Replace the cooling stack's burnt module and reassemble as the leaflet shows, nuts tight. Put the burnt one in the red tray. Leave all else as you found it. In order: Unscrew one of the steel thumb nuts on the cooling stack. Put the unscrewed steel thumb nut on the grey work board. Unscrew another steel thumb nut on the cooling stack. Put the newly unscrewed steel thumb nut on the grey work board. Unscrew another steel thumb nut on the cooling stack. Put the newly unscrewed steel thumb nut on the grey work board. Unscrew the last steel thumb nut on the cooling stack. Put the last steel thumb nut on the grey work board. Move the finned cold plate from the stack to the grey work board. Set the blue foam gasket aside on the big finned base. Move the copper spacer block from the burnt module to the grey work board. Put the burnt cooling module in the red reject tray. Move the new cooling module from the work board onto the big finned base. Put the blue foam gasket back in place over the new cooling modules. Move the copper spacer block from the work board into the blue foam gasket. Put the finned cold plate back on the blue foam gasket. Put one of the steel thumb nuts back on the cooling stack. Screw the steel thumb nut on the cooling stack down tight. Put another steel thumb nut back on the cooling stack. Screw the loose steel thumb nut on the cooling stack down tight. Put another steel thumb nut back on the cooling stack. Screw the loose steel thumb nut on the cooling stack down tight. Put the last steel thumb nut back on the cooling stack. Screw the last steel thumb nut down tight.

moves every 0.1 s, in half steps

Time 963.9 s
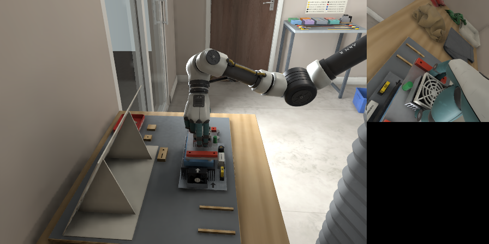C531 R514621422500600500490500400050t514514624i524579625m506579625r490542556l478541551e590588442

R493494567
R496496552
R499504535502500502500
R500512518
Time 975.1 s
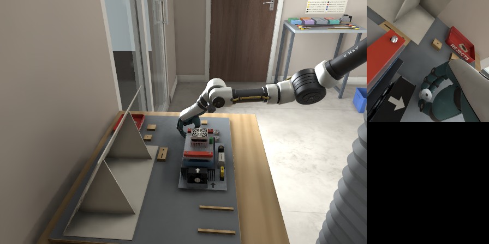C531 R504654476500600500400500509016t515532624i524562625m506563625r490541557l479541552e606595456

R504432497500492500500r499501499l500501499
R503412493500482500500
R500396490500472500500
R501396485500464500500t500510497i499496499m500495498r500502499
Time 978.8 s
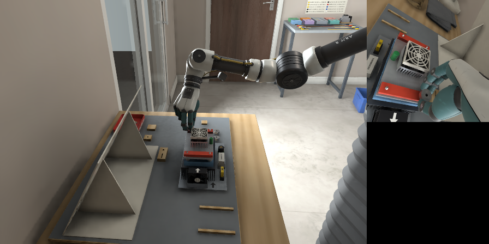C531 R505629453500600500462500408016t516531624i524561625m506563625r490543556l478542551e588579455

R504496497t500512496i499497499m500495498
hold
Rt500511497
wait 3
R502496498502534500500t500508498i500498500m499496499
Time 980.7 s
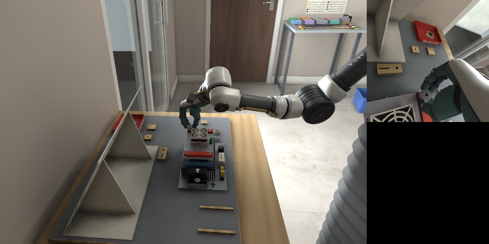C531 R505629452500600499429500571015t515532624i523562625m506563625r490543556l478542551e600599431

R502492498504568499500
hold
R504492499
hold
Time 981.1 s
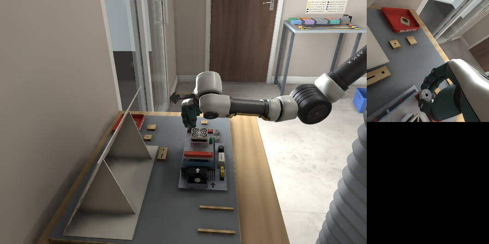C531 R505629452500600500462499592015t515532624i523562625m506563625r490543556l478542551e595595426

Rt501509498i500496499m500494498
R504494499t500503499i500499499m500498499
R504496499t500499500i500501500m500501500
R504498499500498500500t500498500i499502500m500502500
R504498499500490500500m500502500
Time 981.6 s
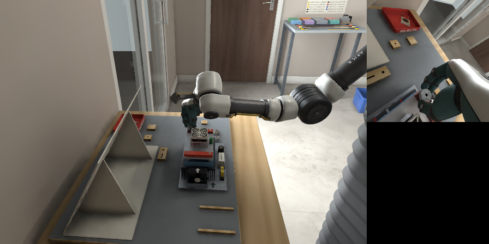C531 R505629452500600501461499592019t515530624i523563625m506565625r490543556l478542551e595595426

R502498500500454498500i500501500
R502500500498418498500
R504498501498396500500
R504496501500392502500
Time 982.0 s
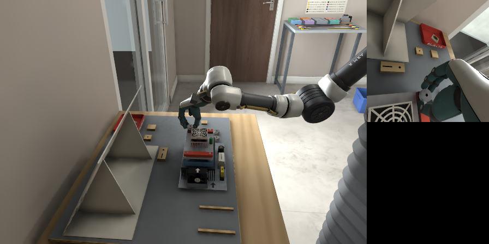C531 R505629452501600500423501563021t515529624i523564625m506566625r490543556l478542551e603600435

R504496499500390502500
R502496498498392500500
R501496496498390500500
R501496496498394500500t499500499
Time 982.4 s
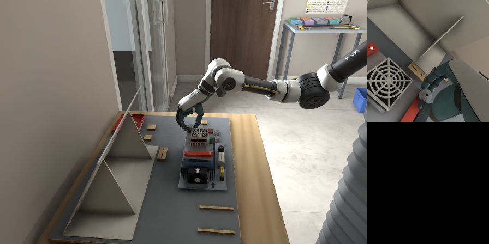C531 R505629452501600501402501481021t515529624i523564625m506566625r490543556l478542551e607597452

R502496498498400500500
R502494498498402500500
R502494498498408500500
R502496498498414500500
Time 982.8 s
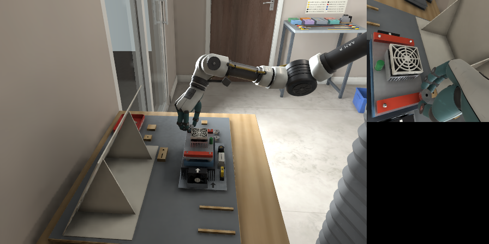C531 R505629452500600501436501423021t515529623i523564625m506566625r490543556l478542551e598588458

R502496498498422500500t500501501
R501494496498448500500
hold
hold
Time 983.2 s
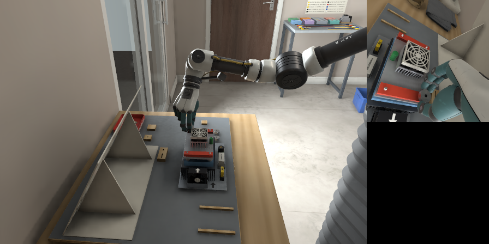C531 R505629452500600500462500408022t515528625i523564625m506566625r490543556l478542551e588579454

Rt500502499
R504496499t500501500i500496501m500495500r500497510l501498509
R504496497500502500500
R504496497500504500500i500496500m500495500
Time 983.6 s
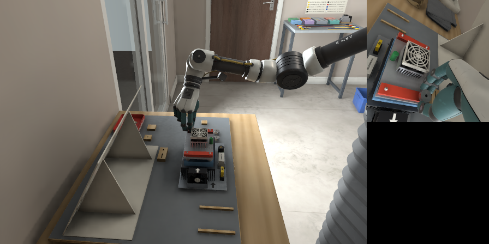C531 R505629452500600500461500408019t515528625i523561626m506562626r490540565l479539559e588579454

R504496499500504500500t501504499i500499499m500499499
R502496500500510500500t501510497i500498498m500498498r500500498l500500498
R502496500500540500500t501514496i499496498m500496497r500500497
R504496499500570500500t501512497
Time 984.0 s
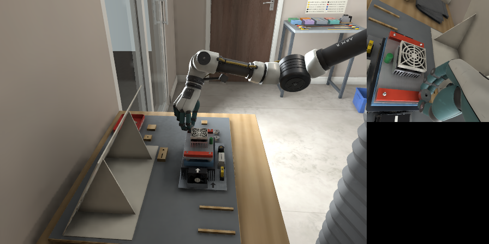C531 R505629453501600500449501414016t515530624i524561625m507562624r490540564l479539558e592582456

R504496497500588500500t501512497i499494498m499495498r500500497l501500497
R504496497500594500500t502513497i499493498m499494498r500500497
R504496497500598502500t502512497
R502496498500600502500r500500497l500500498
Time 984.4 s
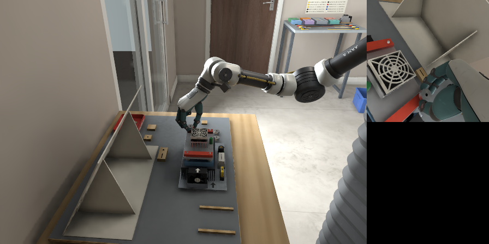C531 R505629452500600500407500463015t514532624i524561625m506562625r490540561l479539555e605594457

R502496498500602500500l500500498
R502496498502606500500
R502496498502606500500r500501498l500501498
R502496498502608500500
